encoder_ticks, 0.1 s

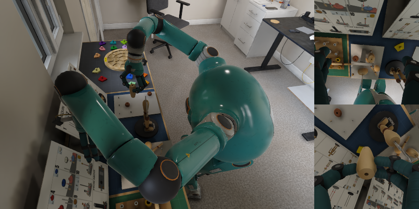R joints 135 49 -68 104 109 -89 -68, 437 23 251, 9 19 -98, -91 40 0, 24, tips 0 -23 130, 12 20 131, -12 18 131. L joints 145 87 -90 93 -66 105 -31, 499 322 289, 0 0 -100, 36 -93 0, 126, tips 0 75 145, 12 -74 147, -12 -74 147. Torso joints 353. Base. Camera 258 621 822, 7 -68 -73, -99 -14 4
3580,2605,1276,3235,3286,1033,1279,24,0,-23,130,12,20,131,-12,18,131,3695,3032,1020,3101,1296,3244,1697,126,0,75,145,12,-74,147,-12,-74,147,353,0,0,2048

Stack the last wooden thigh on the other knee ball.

3644,2552,1290,3219,3337,1014,1327,10,0,-19,128,12,16,130,-12,15,130,3694,3033,1020,3102,1296,3243,1697,126,0,75,145,12,-74,147,-12,-74,147,353,0,0,2048
